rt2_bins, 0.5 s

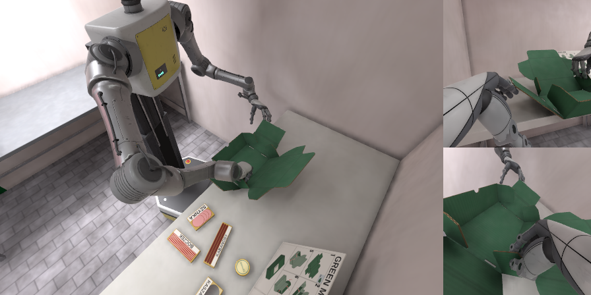R 520 -164 880, 1 -1 -100, 35 94 0, 0, tips 17 42 132, 30 55 134, 7 54 134, -11 54 130. L 493 254 865, 16 -69 -71, -86 25 -44, 95, tips 10 4 133, 25 -106 136, 6 -107 135, -11 -107 131. Base. Camera 655 -650 1723, -27 58 -77, 93 37 -5

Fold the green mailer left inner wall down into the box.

0 112 140 123 112 87 130 255 128 127 129 128 127 128 128 128 128 128 127 128 115 92 158 167 113 147 21 128 128 128 128 128 128 128 128 128 128 128 128 128 128 128
